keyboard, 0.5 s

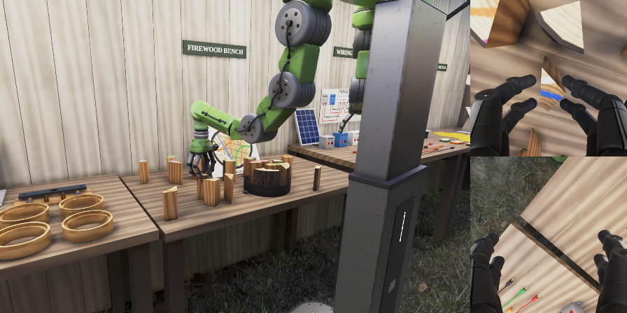R 623 233 1495, 0 100 -1, -97 0 22, 126, tips 18 -74 147, 18 74 147, -18 74 147, -18 -74 147. L -131 371 1168, 0 100 0, -66 0 -75, 33, tips 19 24 146, 18 -24 146, -18 -24 146, -18 25 147. Base. Camera 484, 1 25 97, 100 -2 0

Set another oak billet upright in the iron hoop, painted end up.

L> d1 f3 x15 thumb 0 -8 0 index 0 6 0 middle 0 7 0 ring 0 -8 0
